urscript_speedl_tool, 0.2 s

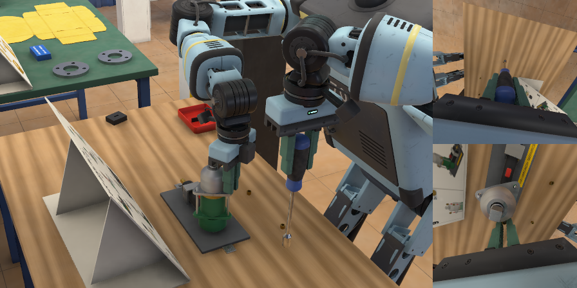R 45 712 1015, 0 100 0, 54 0 84, 9. L 142 515 802, -1 100 0, -90 -1 -44, 29. Base. Camera 849, 1 51 86, 100 -2 0

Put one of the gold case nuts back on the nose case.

speedl(in_tool([0.001, -0.001, 0.011, 0.00, 0.00, 0.00]), a=5) # right
rq_move(255) # right
speedl(in_tool([0.000, 0.000, 0.000, 0.00, 0.00, 0.00]), a=5) # left
rq_move(255) # left
set_base([0.000, 0.000, 0.00])
